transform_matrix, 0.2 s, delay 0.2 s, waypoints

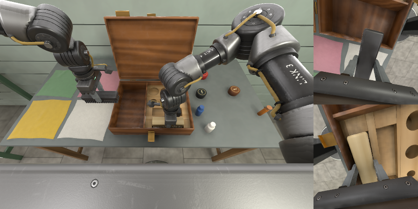R 373 -57 84, 0 0 -100, 100 -1 0, 43. L 449 260 202, 0 0 -100, -100 1 0, 43. Base. Head 0 57. Camera 120 0 633, 54 0 -84, 0 -100 0
right matrix: 0.006 1.000 -0.001 0.373 1.000 -0.006 -0.001 -0.057 -0.001 -0.001 -1.000 0.084; gripper: 0.043
left matrix: -0.007 -1.000 0.000 0.449 -1.000 0.007 -0.003 0.260 0.003 0.000 -1.000 0.202; gripper: 0.043
base: 0.000 0.000 0.000
head: 0.001 0.999

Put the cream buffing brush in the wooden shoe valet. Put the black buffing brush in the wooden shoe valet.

right matrix: -0.002 1.000 -0.002 0.373 1.000 0.002 0.001 -0.057 0.001 -0.002 -1.000 0.082; gripper: 0.058
left matrix: -0.017 -1.000 -0.001 0.449 -1.000 0.017 -0.002 0.260 0.002 0.001 -1.000 0.203; gripper: 0.033
base: 0.000 0.000 0.001
